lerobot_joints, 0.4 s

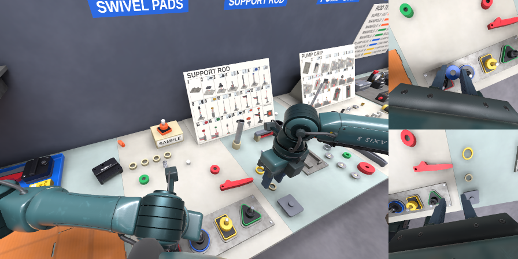R joints 72 76 -83 128 -100 84 -138, 338 -300 107, -1 0 -100, 19 -98 0, 35. L joints 64 14 -92 128 -135 98 -96, 294 -27 87, 32 -13 -94, -42 -91 -1, 32. Torso joints 383. Base. Camera 112 -20 540, 74 -18 -65, -23 -97 0
{"right_j1.pos": 71.5, "right_j2.pos": 75.5, "right_j3.pos": -83.1, "right_j4.pos": 127.7, "right_j5.pos": -100.0, "right_j6.pos": 84.5, "right_j7.pos": -138.4, "right_grip.pos": 32, "left_j1.pos": 63.9, "left_j2.pos": 13.7, "left_j3.pos": -91.6, "left_j4.pos": 127.7, "left_j5.pos": -135.4, "left_j6.pos": 98.4, "left_j7.pos": -95.7, "left_grip.pos": 29, "t1.pos": 383.0, "forward.pos": 0.0, "left.pos": 0.0, "turn_left.pos": 0.0}

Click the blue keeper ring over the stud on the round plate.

{"right_j1.pos": 71.5, "right_j2.pos": 75.5, "right_j3.pos": -83.1, "right_j4.pos": 127.7, "right_j5.pos": -100.0, "right_j6.pos": 84.4, "right_j7.pos": -138.4, "right_grip.pos": 32, "left_j1.pos": 64.4, "left_j2.pos": 4.4, "left_j3.pos": -92.7, "left_j4.pos": 122.1, "left_j5.pos": -134.7, "left_j6.pos": 98.1, "left_j7.pos": -96.5, "left_grip.pos": 20, "t1.pos": 383.0, "forward.pos": 0.0, "left.pos": 0.1, "turn_left.pos": 0.0}
